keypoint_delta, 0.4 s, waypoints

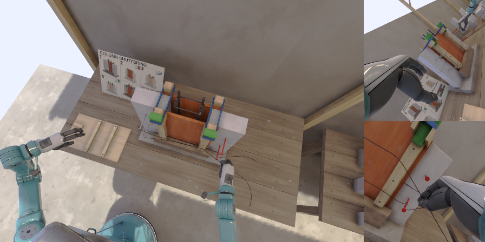R 216 941 141, 4 85 53, 32 -52 79, 0, tips 16 46 123, 23 52 126, 5 46 124. L -448 840 235, 41 82 40, -74 56 -37, 66, tips 15 -6 125, 21 -87 126, 4 -87 126. Base. Camera 1203, 2 93 36, 100 -2 0

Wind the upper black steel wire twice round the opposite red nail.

R510499504501501499501501500t502512495i498490495m499499499 L500500500497502498504497502t500501500i500500500m500500500 B500500500
